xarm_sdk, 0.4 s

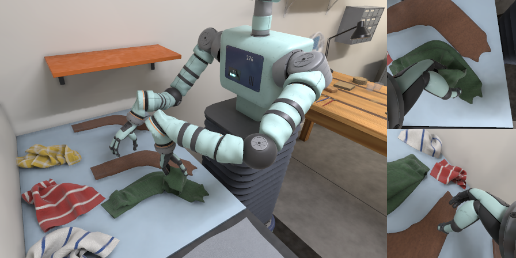R 532 -108 871, 0 0 -100, 100 1 0, 53, tips 12 6 104, 18 72 105, 4 72 105. L 421 105 863, -42 60 -68, -39 55 73, 23, tips 13 -22 104, 18 -57 105, 4 -58 105. Base. Camera 727 594 1414, -49 -69 -53, -83 56 3
right.set_servo_cartesian([532.2, -108.4, 871.2, 179.8, -0.1, 90.5])
right.set_gripper_position(557)
right.move_thumb(12.4, 6.4, 104.4)
right.move_index(17.7, 71.7, 105.3)
right.move_middle(3.5, 71.9, 105.2)
left.set_servo_cartesian([420.9, 105.1, 863.1, 132.8, 0.0, -144.7])
left.set_gripper_position(240)
left.move_thumb(12.7, -22.0, 104.1)
left.move_index(17.8, -56.8, 105.5)
left.move_middle(3.6, -58.0, 105.3)
base.move(0.0, 0.0, 0.0)

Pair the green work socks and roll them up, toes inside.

right.set_servo_cartesian([532.1, -108.2, 871.3, 179.7, -0.1, 90.5])
right.set_gripper_position(560)
right.move_thumb(12.2, 6.2, 104.4)
right.move_index(17.7, 71.9, 105.4)
right.move_middle(3.6, 72.1, 105.2)
left.set_servo_cartesian([413.0, 115.3, 868.8, 147.8, -0.1, -144.8])
left.set_gripper_position(326)
left.move_thumb(12.7, -17.8, 104.1)
left.move_index(17.8, -60.6, 105.5)
left.move_middle(3.6, -60.7, 105.4)
base.move(0.1, 0.1, 0.0)
